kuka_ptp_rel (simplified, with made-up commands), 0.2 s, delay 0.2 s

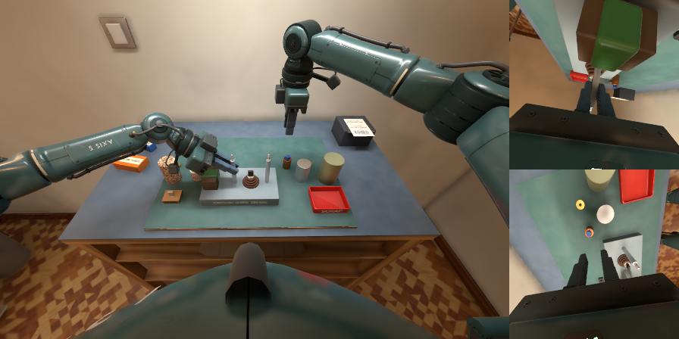R joints 93 19 -85 66 90 -96 -43, 568 -108 186, 1 1 -100, -100 1 -1, 25. L joints 71 43 -81 93 -63 51 122, 484 48 111, -1 -78 -62, 100 -1 0, 12. Torso joints 416. Base. Head -1 46. Camera 108 -2 495, 69 -2 -72, -2 -100 0

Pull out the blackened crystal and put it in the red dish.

R: PTP_REL {A1 1.01, A2 -2.36, A3 -1.14, A4 4.93, A5 1.92, A6 0.87, A7 7.42}
R: GRIP(24.5)
L: PTP_REL {A1 0.27, A2 0.02, A3 0.03, A4 0.13, A5 0.01, A6 0.13, A7 0.30}
L: GRIP(0.2)
SET_torso({t1 -2.4})
